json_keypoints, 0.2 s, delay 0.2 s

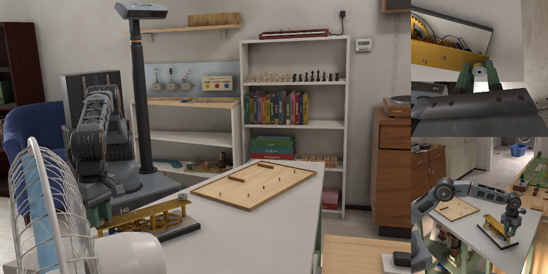R 564 -263 92, 0 0 -100, 41 -91 0, 27. Base. Camera 1493 -547 512, -81 53 -24, 56 83 -5
{"arm": {"points": [564.4, -263.5, 211.6, 554.4, -241.5, 91.7, 573.6, -284.6, 91.5]}, "base": [0.0, 0.0, 0.000]}

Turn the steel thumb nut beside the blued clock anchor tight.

{"arm": {"points": [564.8, -262.8, 211.5, 550.9, -233.5, 91.9, 576.1, -290.3, 91.2]}, "base": [-0.1, 0.0, 0.000]}
